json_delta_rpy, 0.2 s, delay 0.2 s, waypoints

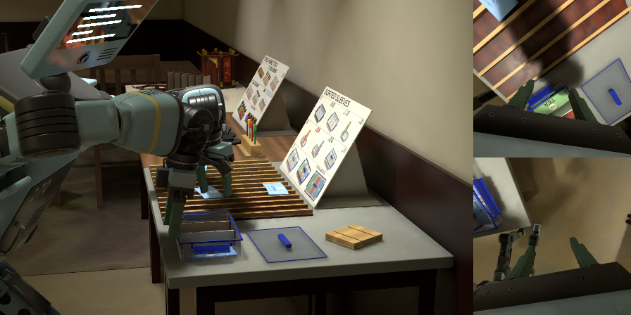R 459 -218 137, -17 -8 -98, 35 -94 1, 68. L 471 186 91, 12 6 -99, 87 -49 8, 68. Base. Camera 807 -1562 625, -16 96 -25, 99 16 0

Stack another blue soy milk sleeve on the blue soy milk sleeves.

{"right": {"position": {"x": -0.3, "y": -0.5, "z": 0.1}, "rotation": {"roll": -0.5, "pitch": -0.1, "yaw": 0.5}}, "left": {"position": {"x": -22.0, "y": 61.8, "z": -1.0}, "rotation": {"roll": -1.3, "pitch": 1.6, "yaw": 12.5}}, "base": {"forward": 0.3, "left": 0.2, "turn_left": 0.0}}
